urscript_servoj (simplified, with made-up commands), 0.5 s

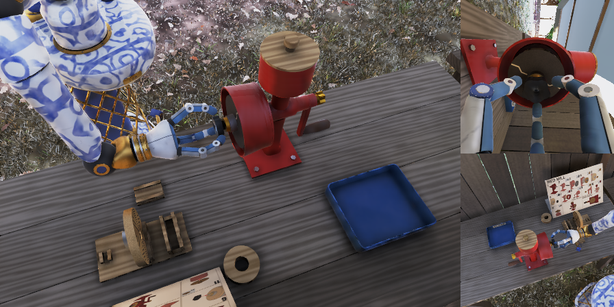R joints 34 62 14 104 82 80 -138, 556 65 172, 39 92 0, 41 -17 90, 57, tips 0 -37 147, 31 18 147, -31 18 147. Torso joints 583. Base. Camera 902 -194 734, -40 36 -84, 67 74 -1
servoj([0.5937, 1.0833, 0.2381, 1.8114, 1.4323, 1.3886, -2.4034])
rq_move(153)
set_thumb([0.000, -0.037, 0.147])
set_index([0.031, 0.018, 0.147])
set_middle([-0.031, 0.018, 0.147])
set_torso([0.583])
set_base([0.000, 0.000, 0.0000])

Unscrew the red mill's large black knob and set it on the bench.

servoj([0.5576, 1.0739, 0.1959, 1.8162, 1.4636, 1.4191, -1.3321])
rq_move(152)
set_thumb([0.000, -0.037, 0.146])
set_middle([-0.032, 0.018, 0.146])
set_torso([0.582])
set_base([0.000, 0.000, 0.0001])
